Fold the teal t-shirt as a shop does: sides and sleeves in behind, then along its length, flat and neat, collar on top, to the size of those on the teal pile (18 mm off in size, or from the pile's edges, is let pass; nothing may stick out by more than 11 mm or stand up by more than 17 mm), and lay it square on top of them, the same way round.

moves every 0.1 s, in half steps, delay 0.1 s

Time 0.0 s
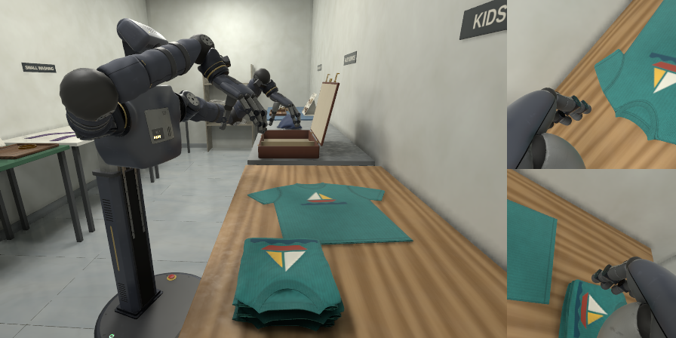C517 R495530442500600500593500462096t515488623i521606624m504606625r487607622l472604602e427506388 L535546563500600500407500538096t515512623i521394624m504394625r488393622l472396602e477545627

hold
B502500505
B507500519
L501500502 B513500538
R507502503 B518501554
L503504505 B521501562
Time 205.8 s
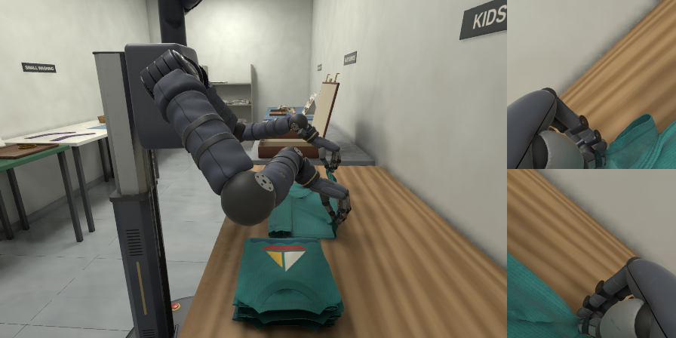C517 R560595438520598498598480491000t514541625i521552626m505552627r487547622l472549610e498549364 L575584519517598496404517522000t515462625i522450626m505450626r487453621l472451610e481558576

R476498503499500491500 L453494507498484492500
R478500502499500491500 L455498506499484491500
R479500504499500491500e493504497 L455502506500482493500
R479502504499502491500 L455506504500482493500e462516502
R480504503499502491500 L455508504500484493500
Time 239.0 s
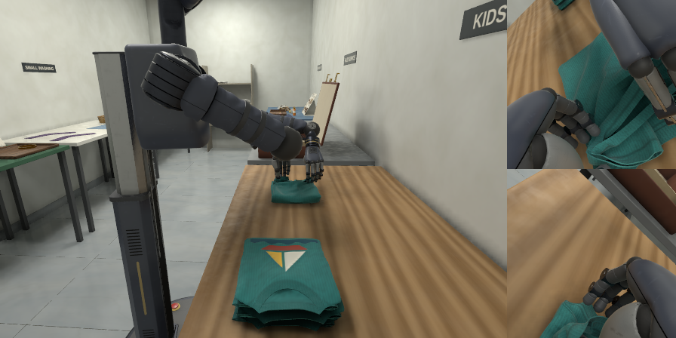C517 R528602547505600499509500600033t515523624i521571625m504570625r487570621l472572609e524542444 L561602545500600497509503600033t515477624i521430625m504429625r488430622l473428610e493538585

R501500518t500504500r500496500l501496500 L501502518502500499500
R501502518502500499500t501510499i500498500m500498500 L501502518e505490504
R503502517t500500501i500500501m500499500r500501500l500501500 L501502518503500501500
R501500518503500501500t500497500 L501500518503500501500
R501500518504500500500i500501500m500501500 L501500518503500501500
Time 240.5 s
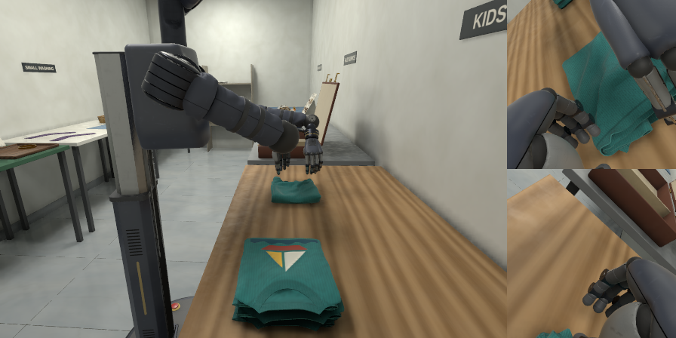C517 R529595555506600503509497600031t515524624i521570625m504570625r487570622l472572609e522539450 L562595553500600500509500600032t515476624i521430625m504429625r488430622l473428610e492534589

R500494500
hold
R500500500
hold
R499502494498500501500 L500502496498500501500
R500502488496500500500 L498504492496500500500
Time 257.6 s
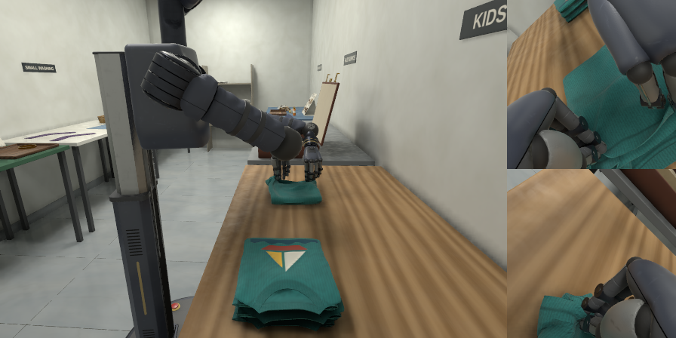C517 R527601544505600493509507599000t514544624i523552626m505550626r487547622l472549610e524542443 L559601541499599489509511599000t512454623i521452625m504450627r488453621l472451609e492539586

hold
R500490496e508490493 L498492497502500499500
R499482491503500501500 L498484492
R499476487 L500478488504500500500
R498476485503500501500 L501476486504500500500
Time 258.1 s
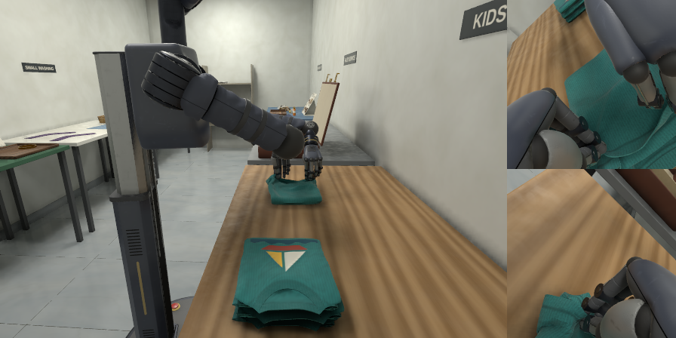C517 R527598542505600494509505599000t514544624i523552626m505550626r487547622l472549610e525541441 L559598539499600491509509599000t512454623i521452625m504450627r488453621l472451609e492537587

R500472484 L500474484504500500500
R499470482504500500500 L497474483504500500500
R497468480504500500500 L497470480504500500500
R498468478504500500500 L498466478507500500500
R499466475 L499466475507500500500
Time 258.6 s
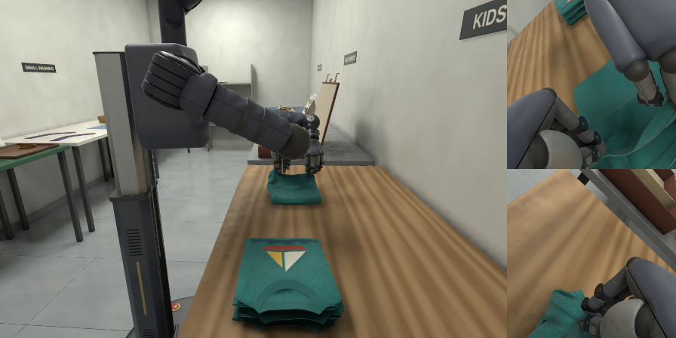C517 R527591538505600497509502600000t514544624i523552626m505550626r487547622l472549610e528540436 L559592535500600495509505599000t512453623i521452625m504450627r488453621l472451609e492535588

R498464473504500500500 L498466473506500499500
R498462471 L497462472504500500500
R497460469 L496460470
R498458466 L498458466
R499458463 L499456463
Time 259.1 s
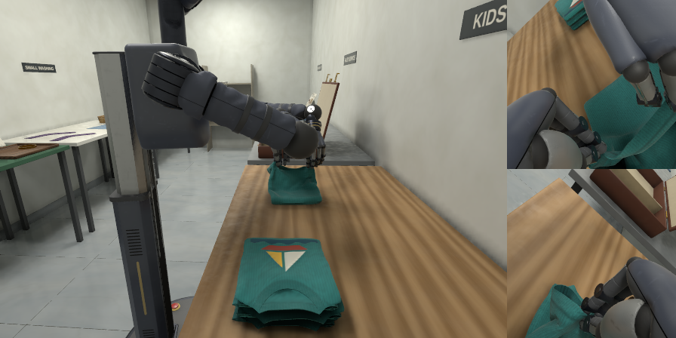C517 R526579529505600500509500600000t514544624i523552626m505550626r487547622l472549610e532536426 L558581527500600500509500600000t512453623i521452625m504450627r488453621l472451609e495531588

R498456462e514474466 L497456460e517482494
R496456458e515472463 L497456457
R496456455 L496456455
R497458453 L495456454
R497460453 L496456451
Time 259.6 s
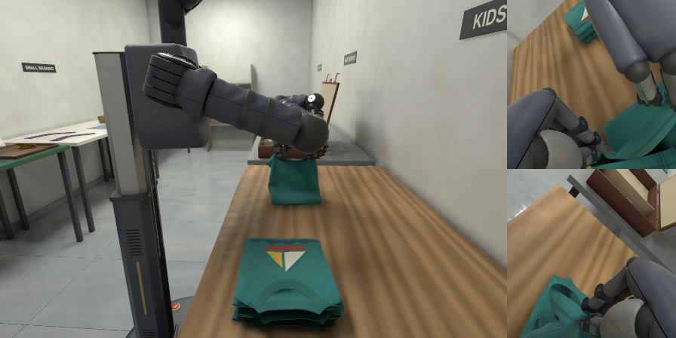C517 R525569519506600500509500600000t514544624i523552626m505550626r487547622l472549610e534531417 L558570517500600500509500600000t512453623i521452625m504450627r488453621l472451609e499528586

R496462451 L497460448
R497460448 L496460447
R496460444 L495460445
R496464444 L496462444
R496470444 L498468443
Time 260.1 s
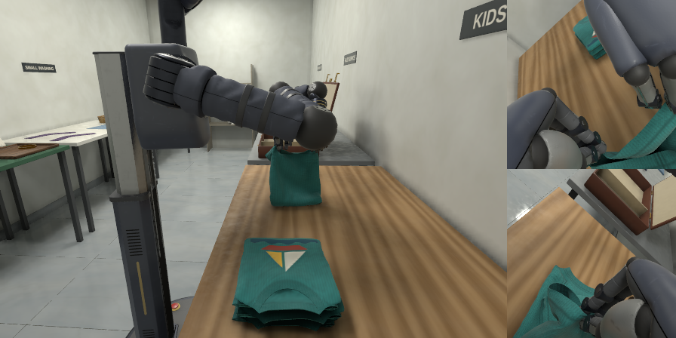C517 R524558504505600500509500600000t514544624i523552626m505550626r487547622l472549610e535525402 L556558501500600500509500600000t512453623i521452625m504450627r488453621l472451609e507525579

R495480442 L495478442e527486472
R495492442 L495490442
R495506442 L495504442
R496518444 L495516442
R496526444 L495526442
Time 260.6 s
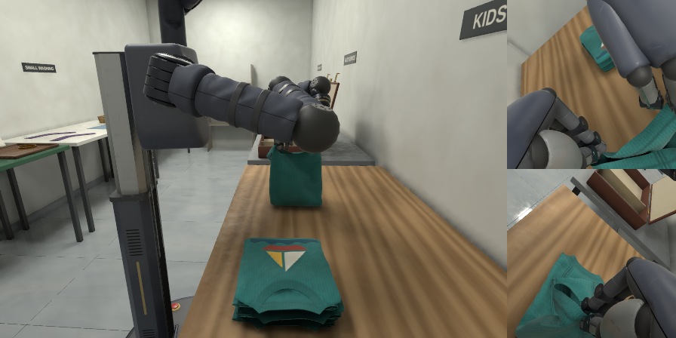C517 R523556490505600500509500600000t514544624i523552626m505550626r487547622l472549610e532523390 L555556487500600500509500600000t512453623i521452625m504450627r488453621l472451609e512524572

R496532447 L496530444
R496532451 L497532448
R497532453 L495532454
R496532455 L495532456
R496532458 L497532460
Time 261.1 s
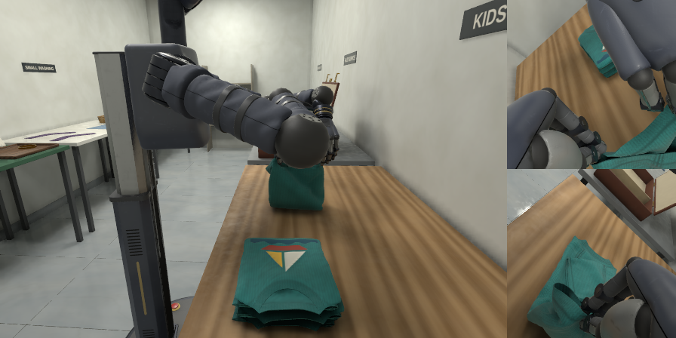C517 R522565475505600500509500600000t514544624i523552626m505550626r487547622l472549610e521527372 L554565472499600500509500600000t512453623i521452625m504450627r488453621l472451609e517529561

R498532462 L497532460
R497532464e470498462 L498532462
R498534466 L498532466
R497532469 L497532469
R497532472 L497532472
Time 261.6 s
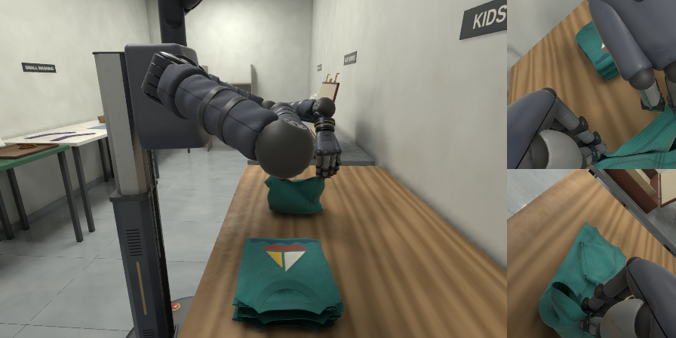C517 R522574465505600500509500600000t514544624i523552626m505550626r487547622l472549610e513527362 L554574462499600500509500600000t512453623i521452625m504450627r488453621l472451609e518533553

R498530473 L498532473
R499530475 L497528476e504506479
R498528478 L498526478
R499526482 L499524482
R498522485 L498524485
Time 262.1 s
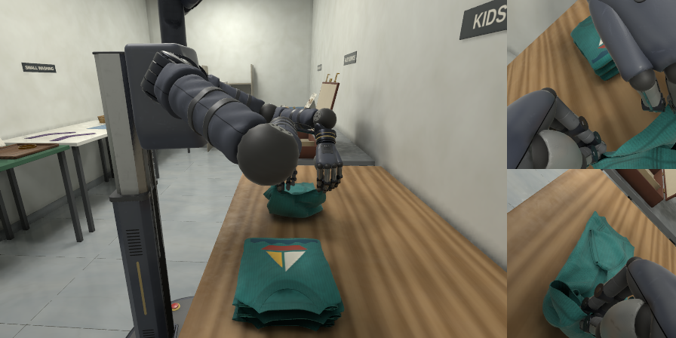C517 R521582459505600500509500600000t514544624i523552626m505550626r487547622l472549610e507528356 L553582456499600500509500600000t512453623i521452625m504450627r488453621l472451609e518536548

R499512491 L499514491
hold
hold
hold
hold
R499502494 L499502494502500499500
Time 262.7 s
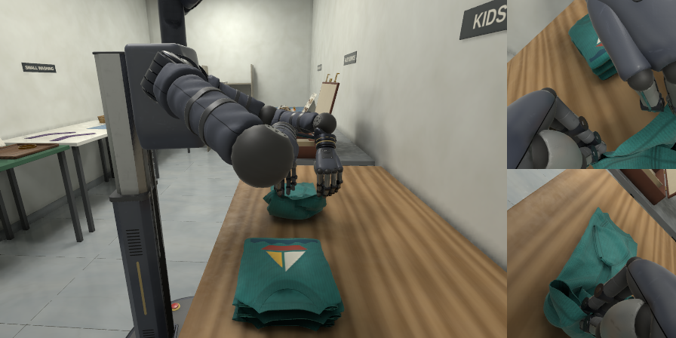C517 R521583458505600500509500600000t514544624i523552626m505550626r487547622l472549610e505528355 L553584455500600499509501600000t512453623i521452625m504450627r488453621l472451609e518537546

R496506486502500499500 L498508485
R495510480504500500500 L498512478503500501500
R495512477506500499500 L497514476504500500500
R498516473506500499500 L495516473
R497518472507500500500 L496518470502500499500
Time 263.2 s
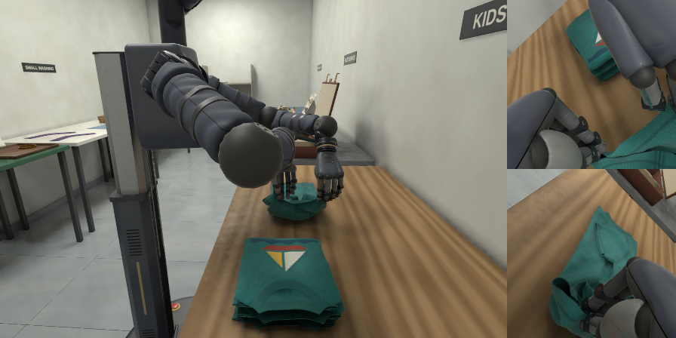C517 R520586453506600503509497600000t514544624i523552626m505550626r487547622l472549610e501527352 L553586450500600502509498600000t512453623i521452625m504450627r488453621l472451609e519537542

R496522470507500500500 L497522469503500501500
R495524468507500500500 L497524469504500500500
R495526465506500499500 L496526467
R496528467504500500500 L495528468502500499500
R495530468503500501500 L495530468
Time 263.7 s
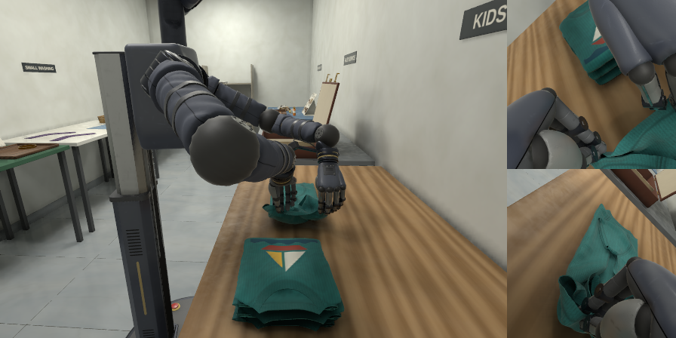C517 R519592445506599509509490599000t514544624i523552626m505550626r487547622l472549610e492523345 L552593442500600505509495599000t512453623i521452625m504450627r488453621l472451609e519539533

R497532469 L497530469e502496468
R497532469 L497530472e506490471
R497532472 L499530475e501496471
R496530474 L498530478
R498528478 L497526480
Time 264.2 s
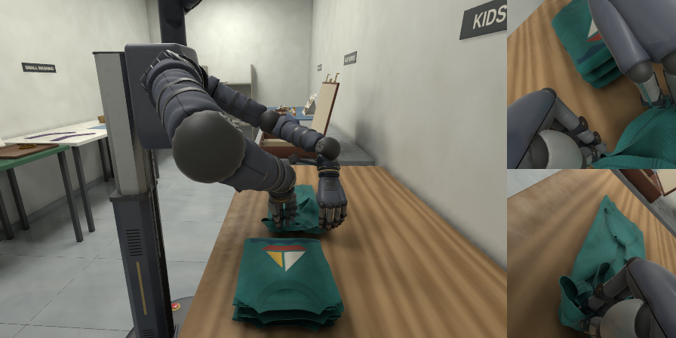C517 R519600437506599510509490599000t514544624i523552626m505550626r487547622l472549610e487521343 L551601434500600505509495599000t512453623i521452625m504450627r488453621l472451609e519539525

R499524482 L497522483
R499520487 L499518487
R500510493 L499510491
hold
R499500498
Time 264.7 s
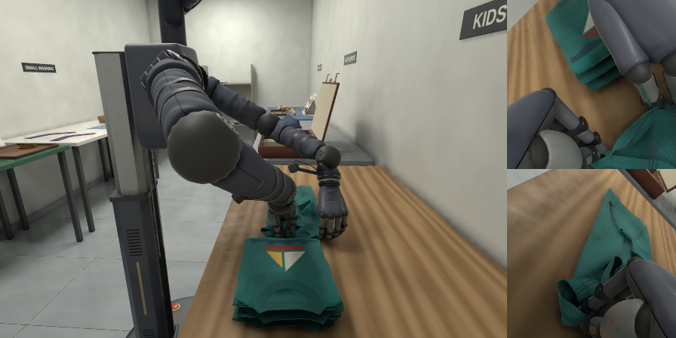C517 R518605433506599510509489599000t514544624i523552626m505550626r487547622l472549610e486521342 L551606430500600505509495599000t512453623i521452625m504450627r488453621l472451609e517541519

hold
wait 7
R499500498t505532483i496478490m500491494r500502500l500502500 L500500496t507472484i498516492m501511493r500498501l500498500
R500500496t503515493i498494497m499500497r500508500l499506500 L499498494t505489494i499504497m500501496r499492501l499493501
R499498494t502493499i499507499m499510498r500514500l499518501 L499498491t503510501i500490501m499491498r500488501l499486501
R500498493t502485500i499511499m500514499r500517501l500514500 L499498491t502519502i500486501m499488498r500485500l499485500
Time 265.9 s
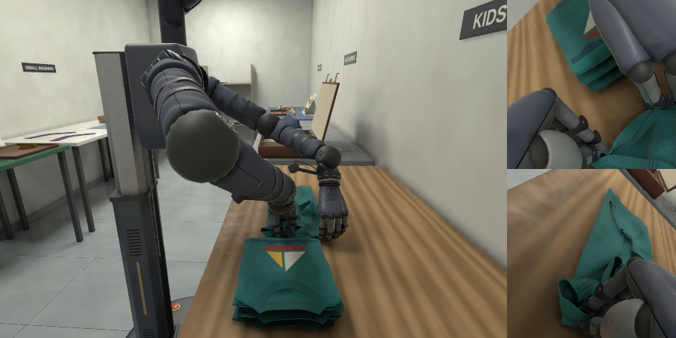C517 R518605433506599510509490599000t513545623i523555627m504552625r487552622l472553610e485520342 L550605430500600505509495599000t512452622i521450625m504447627r487448622l471447610e517541518

R500498493t502481501i498511498m500514500r500511500l501508499 L498498489t503522503i500486501m500488499l501489499
R500498493t500487501m500507501l501504499 L499498491t501514502m500493500r500493499
R499498494t500496501i500502500m500502501 L500500493t500504500m500498500
R499496494 L500498493t500499500r500499500
R498492497t500506499i500500501r500497500l500498500 L500490493500498500500
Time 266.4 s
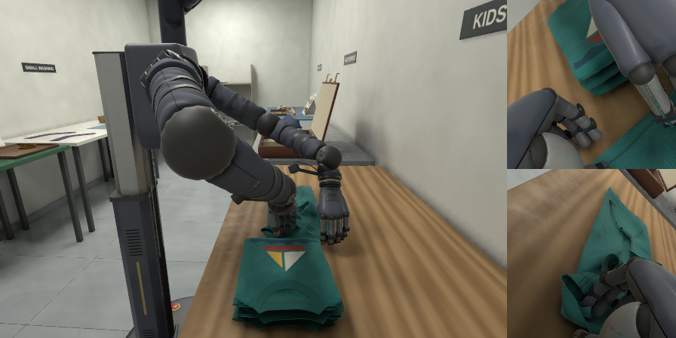C517 R518605431506599510509490599024t515527624i521566625m504566625r487565622l472567609e484519341 L550605427500600505509495599023t515473624i521436626m504434625r487435621l472433609e517541516

R499484498t501512497i500497499m500498499r500496500l500496500 L503480493497496499500
R500478500t501513497i500496499m500497499 L507474496496494500500
R498474501497500499500t500506499i500498499m500498499 L510472497496492500500
R497472499t499491502i500502501m500501500r500504500l500504500 L511468495496490500500
R495472496497500499500 L513466494496490500500
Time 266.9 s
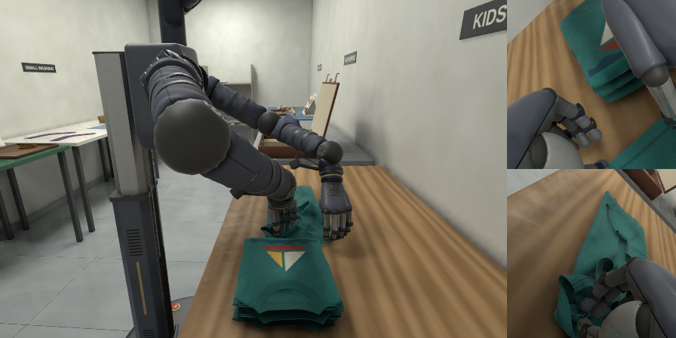C517 R518600430506599509509490599008t516540622i521562624m504563625r487561622l472563609e483517340 L552600426500600503505497600021t515471624i521435626m504435625r487435622l472433609e518539517

R495472496498500501500 L516466495496488500500
R493470497497500502500 L516468495497484499500
R492470495 L518468499500482500500
R491472494497500502500 L519468500500480500500e513476506
R489474490495500503500 L520468502500480500500
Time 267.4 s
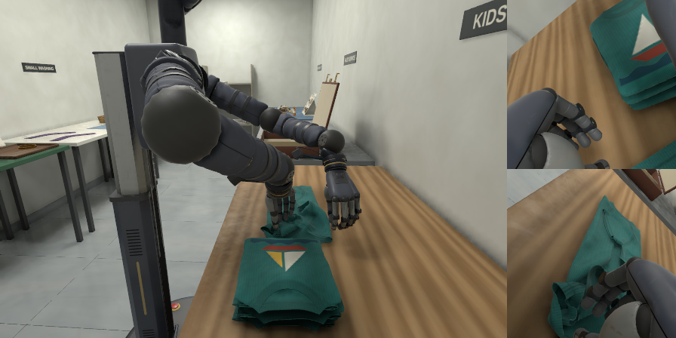C517 R516592429506600506509493599021t515529624i521565626m504565625r487566622l472567609e479512338 L557590424500600500490500600021t515471624i521435626m504435625r487435622l472433609e521534519

R487476489 L520468502500480500500
R487476489498500504500 L520472506500480500500e512474509
R486478488496500505500 L521472508500480500500e516464511
R483480487 L522476510500482500500e512470509
R482482485497500502500 L522480510500484500500e507480508
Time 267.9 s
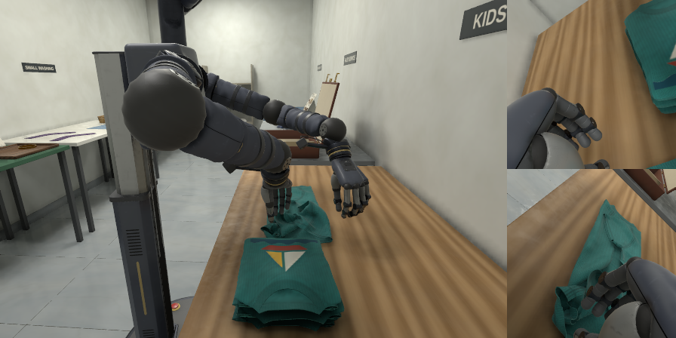C517 R513586426503600503509497600021t515529624i521565626m504565625r487566622l472567609e476508337 L561583425500600500474500596021t515471624i521435626m504435625r487435622l472433609e523528521

R483484484497500502500 L520482509500484500500
R483488487498500504500 L518484510500486500500
R486490488 L515486510500488500500
R488492491498500501500 L512490509500490500500
R492496495498500501500 L508494505
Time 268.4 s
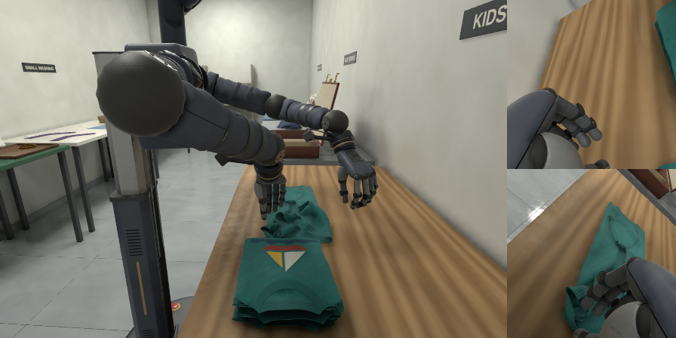C517 R508582422501600501509499600021t515529624i521565626m504565625r487566622l472567609e469503335 L567578428500600500460500592021t515471624i521435626m504435625r487435622l472433609e525524523

R499498498
hold
hold
R501502506500496500500t500497500i500502500m500503500r500502500l501503500 L495504503500506500500t500504500i500496500m500497500r500496500l500496500
R502506511500490500500 L490506506502512499500m500496500
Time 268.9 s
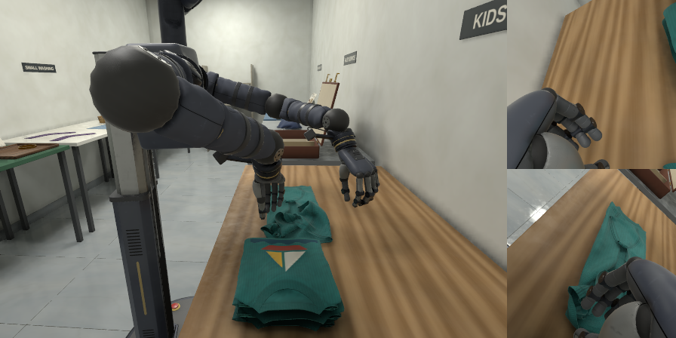C517 R507582421500600500509500600021t515529624i521565626m504565625r487566622l472567609e469503335 L568578428500600500458500591021t515471624i521435626m504435625r487435622l472433609e525524523

R502508515500488500500i500502500l500502500 L487508510502516499500
R503508517500486500500 L487510513502518499500
R504510519500484500500 L482512513501520502500
R504510519500482500500 L481512514503524501500
R504512521500482500500 L481512514503526501500
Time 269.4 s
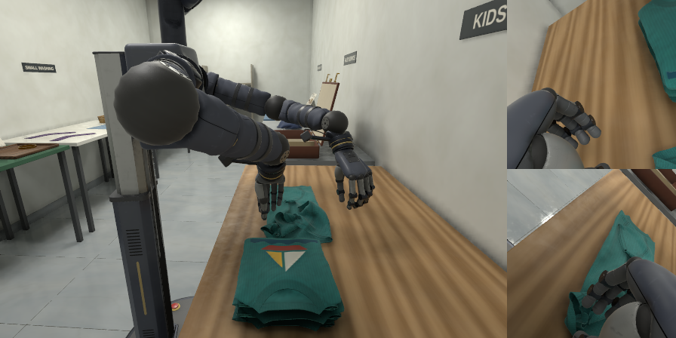C517 R508584425500600500498500600027t515526624i521567626m504568625r487568622l472570609e475507336 L564580431500600501472499596029t515475624i521431626m504431625r487431622l472429609e524526525

R505512523500480500500 L479514515503526501500
R505512523500480500500 L480514517503526501500
R505512523500480500500 L478514518503528501500
R505514523500478500500e542520519 L477514516502528499500
R506512525500478500500 L477514516502528499500
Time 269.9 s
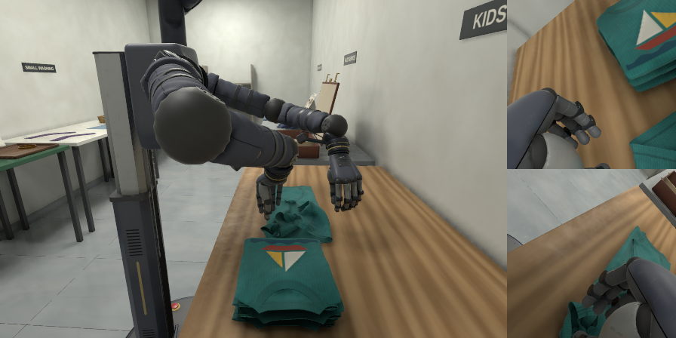C517 R510587431500600500478500597027t515526624i521567626m504568625r487568622l472570609e487516341 L558584436501600504499496600029t515475624i521431626m504431625r487431622l472429609e523530528

R507512524500480500500 L480514517503528501500
R505512523500480500500 L480514517503528501500
R504512521500480500500 L479514515503526501500e498502501
R503510520500482500500 L481512514503524501500
R503510520500484500500 L482510513503522501500
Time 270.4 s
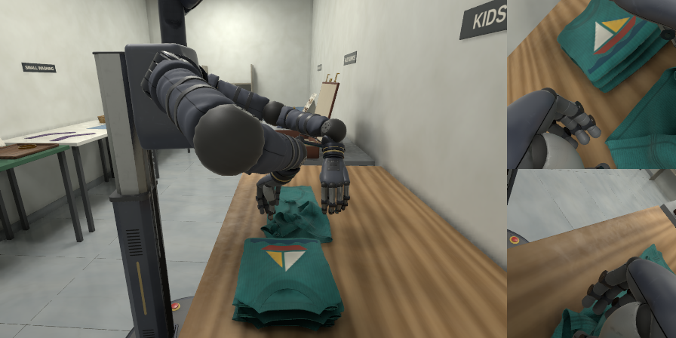C517 R511590437500600500461500592027t515526624i521567626m504568625r487568622l472570609e495520346 L553588440502600505522495597029t515475624i521431626m504431625r487431622l472429609e523531529

R503510517500486500500 L483510510501520502500
R504508514500488500500 L486508508501516502500
R503506512500490500500 L489508509503514501500
R502502508500494500500 L493504504
L497502502500502500500
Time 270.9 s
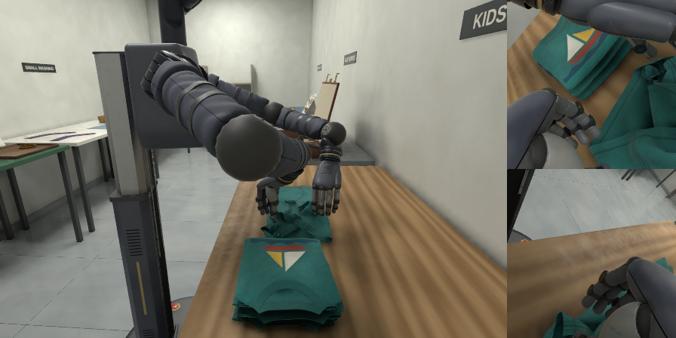C517 R512593441500600500450500586027t515526624i521567626m504568625r487568622l472570609e501524351 L549590442503600506539493592029t515475624i521431626m504431625r487431622l472429609e522532528

hold
hold
R498506501
R497512499
R499516498
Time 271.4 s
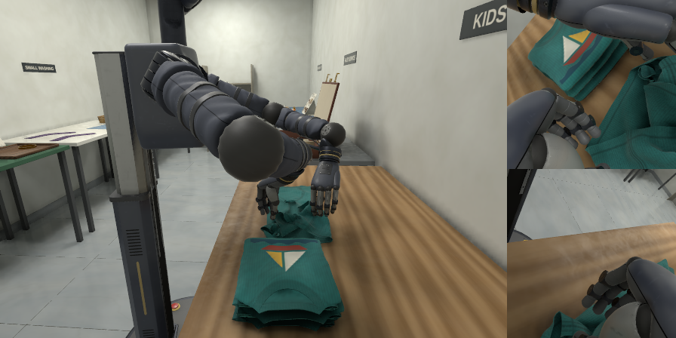C517 R512593441500600500449500586027t515526624i521567626m504568625r487568622l472570609e501524351 L549591443503600506539493592029t515475624i521431626m504431625r487431622l472429609e522532529

R500516500
R500520500
R500522500
R500522500
R500520500
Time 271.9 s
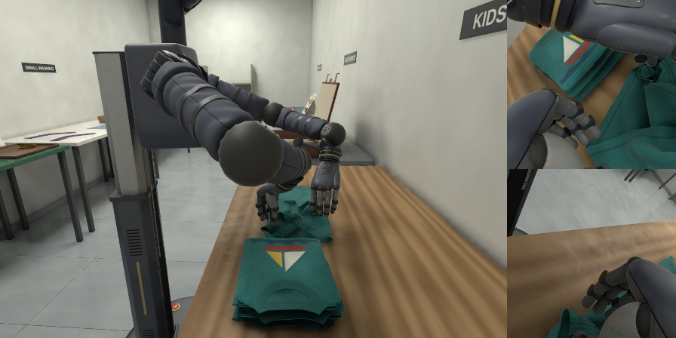C517 R512599441500600500449500586027t515526624i521567626m504568625r487568622l472570609e501527352 L549591443503600506539493592029t515475624i521431626m504431625r487431622l472429609e522532529

R498520501
R498518501
R500516500
R500512500
hold
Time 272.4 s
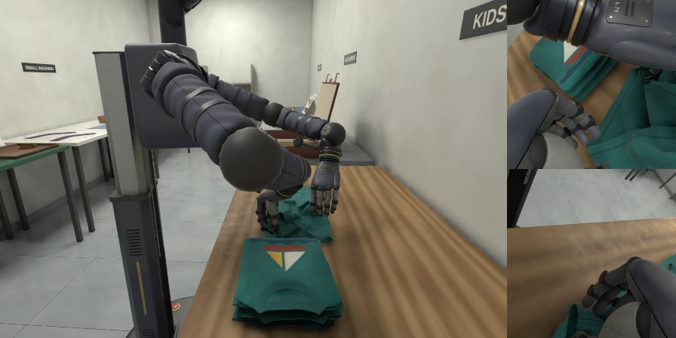C517 R512603441500600500449500586027t515526624i521567626m504568625r487568622l472570609e501529353 L549591443503600506539493592029t515475624i521431626m504431625r487431622l472429609e522532529

R500502500
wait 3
Ri500499500r500499500l500499500
Rt500505501i500494500m500496501r500495500l500495500
hold
Rt500505500i500494500m500495500r500495500l500495500
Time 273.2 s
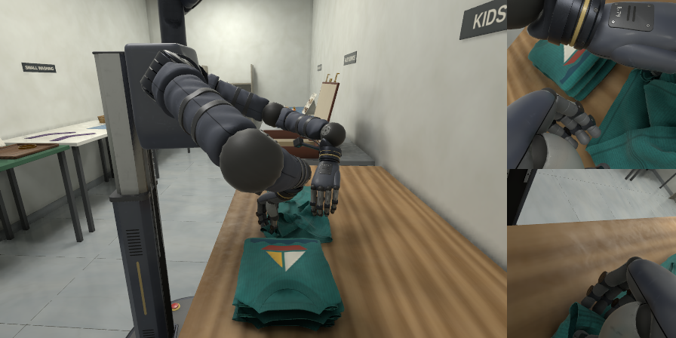C517 R512604441500600500449500586022t515528625i521564626m504566626r487565622l472567609e501529353 L549591443503600506539493592029t515475624i521431626m504431625r487431622l472429609e522532529

Rt500506500i500494500m500494500r500494500l500494500
Rt500506500i500494500m500494500l500494500
Rt500506500i500494500m500494500r500494500l501494500
Rt500506499i500494499m500494499r500494500l501494500
Rt500506499i500493499m500494499r500494500l500494500
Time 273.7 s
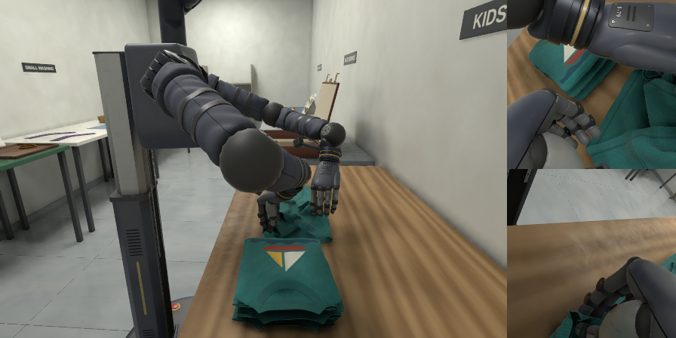C517 R512604441500600500449500586004t515537625i521554626m504556626r487555622l473557609e501529353 L549591443503600506539493592029t515475624i521431626m504431625r487431622l472429609e522532529

Rt500506500m500494500r500494500l500494500
Ri500495499m500495500r500494500l500494500
Rt500503499i500494498m500494499
Rt500506498i499497499m500497499
Rt502522492i498490496m501494496
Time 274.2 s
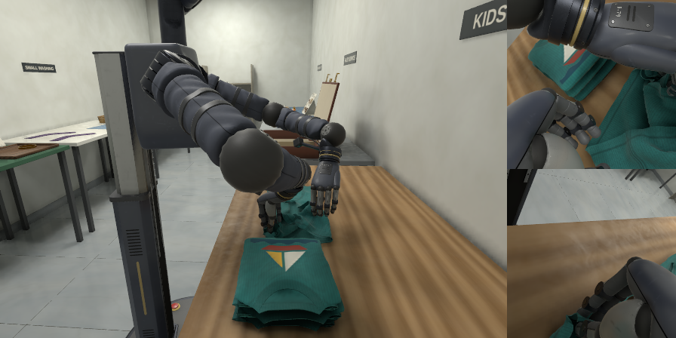C517 R512604441500600500449500586000t515536626i521551626m504552626r487548622l472549609e501529353 L549591443503600506539493592029t515475624i521431626m504431625r487431622l472429609e522532529

Rt504535484i498483492m501491494
Rt506543477i498478489m501488493
hold
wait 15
R497492502 Lt500502500i500498500m500498500r500498500l500497500
R494486501500502500500
